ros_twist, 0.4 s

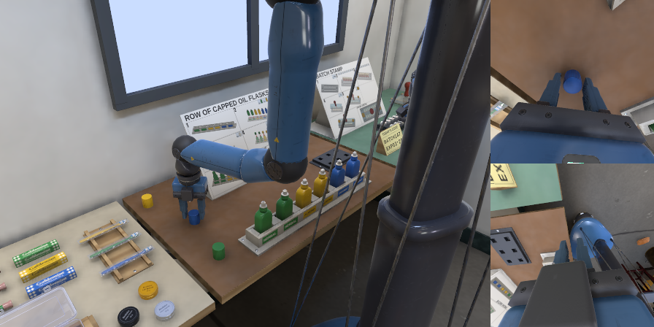R 300 -370 146, 0 0 -100, -92 -40 0, 19. L 343 390 32, 0 0 -100, -45 -89 0, 43. Base. Camera -557 542 710, 82 -30 -49, -35 -94 -2

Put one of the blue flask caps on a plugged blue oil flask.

right_twist: {linear: {x: 0.000, y: 0.000, z: 0.000}, angular: {x: 0.00, y: 0.00, z: 0.00}}
right_gripper: {position: 0.019}
left_twist: {linear: {x: 0.000, y: 0.000, z: -0.009}, angular: {x: 0.01, y: 0.01, z: 0.00}}
left_gripper: {position: 0.043}
cmd_vel: {linear: {x: 0.000, y: 0.000}, angular: {z: 0.000}}
